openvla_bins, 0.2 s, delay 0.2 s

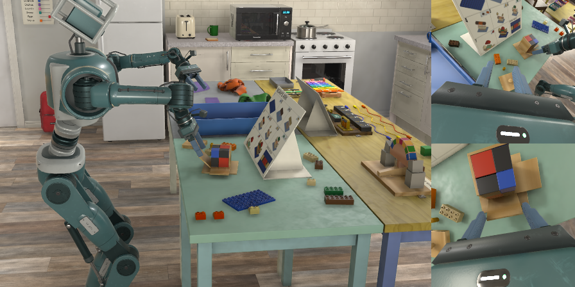R -58 24 2158, 45 86 25, -9 33 -94, 80. L -72 -253 2427, 56 73 -39, -73 21 -65, 42. Base. Camera 797, 1 -95 -32

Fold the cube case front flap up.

128 129 128 128 128 128 208 128 128 128 128 128 128 98 128 128 128
